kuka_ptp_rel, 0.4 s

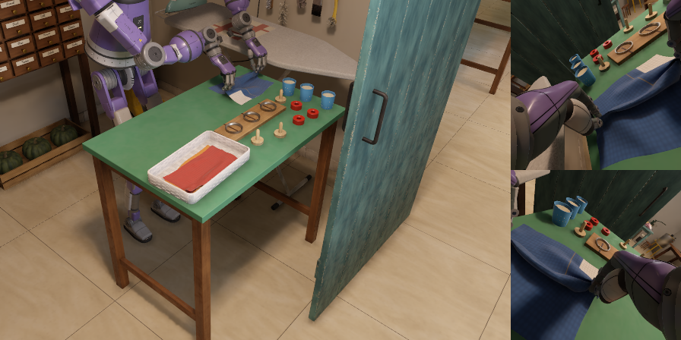R joints 47 -17 -87 77 -5 -93 85, 310 230 847, 0 0 -100, 100 2 0, 0, tips 12 52 119, 21 48 123, 2 56 125, -13 49 122. L joints 62 94 -102 111 -4 -18 94, 299 436 849, -1 0 -100, -100 -2 1, 0, tips 16 -42 123, 20 -56 126, 4 -54 125, -13 -50 122. Torso joints 511. Base. Camera 1549 -1184 1853, -47 63 -61, 77 63 5

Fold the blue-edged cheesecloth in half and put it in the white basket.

R: PTP_REL {A1 0.07, A2 0.07, A3 0.13, A4 0.46, A5 0.04, A6 -0.38, A7 -0.16}
L: PTP_REL {A1 -0.14, A2 0.12, A3 0.62, A4 0.11, A5 1.56, A6 0.03, A7 -1.47}
L: SET_thumb({thumb_x -0.1, thumb_y -1.2, thumb_z -0.6})
